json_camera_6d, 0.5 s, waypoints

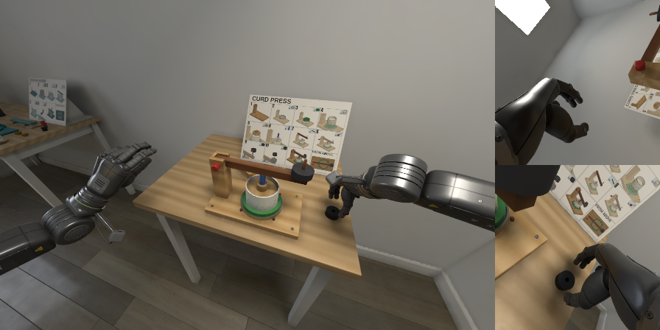R 277 120 506, 1 81 59, 12 -58 80, 57, tips 15 11 125, 24 83 125, 6 83 125, -10 40 66, -22 39 60. L -274 -25 456, 36 -56 74, -50 56 66, 38, tips 14 -20 124, 24 -73 125, 6 -73 125, -10 -40 66, -22 -39 60. Base. Head 2 26. Camera 450, -1 -81 -59
{"right": {"position": [0.277, 0.120, 0.506], "rotation": [-0.993, -0.062, 0.102, 0.119, -0.584, 0.803], "gripper": 0.057, "thumb": [0.015, 0.011, 0.125], "index": [0.024, 0.083, 0.125], "middle": [0.006, 0.083, 0.125], "ring": [-0.010, 0.040, 0.066], "little": [-0.022, 0.039, 0.060]}, "left": {"position": [-0.274, -0.025, 0.456], "rotation": [0.789, 0.610, 0.073, -0.495, 0.561, 0.663], "gripper": 0.038, "thumb": [0.014, -0.020, 0.124], "index": [0.024, -0.073, 0.125], "middle": [0.006, -0.073, 0.125], "ring": [-0.010, -0.040, 0.066], "little": [-0.022, -0.039, 0.060]}, "base": [0.000, 0.000, 0.000], "head": [0.036, 0.453]}

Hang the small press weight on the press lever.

{"right": {"position": [0.275, 0.145, 0.525], "rotation": [-0.992, -0.066, 0.109, 0.127, -0.583, 0.802], "gripper": 0.047, "thumb": [0.015, 0.016, 0.125], "index": [0.024, 0.078, 0.125], "middle": [0.006, 0.078, 0.125], "ring": [-0.010, 0.040, 0.065], "little": [-0.021, 0.039, 0.060]}, "left": {"position": [-0.274, -0.025, 0.456], "rotation": [0.789, 0.610, 0.073, -0.496, 0.561, 0.663], "gripper": 0.038, "thumb": [0.014, -0.019, 0.124], "index": [0.024, -0.074, 0.125], "middle": [0.006, -0.073, 0.125], "ring": [-0.010, -0.040, 0.066], "little": [-0.021, -0.039, 0.059]}, "base": [0.000, 0.000, 0.000], "head": [0.036, 0.453]}
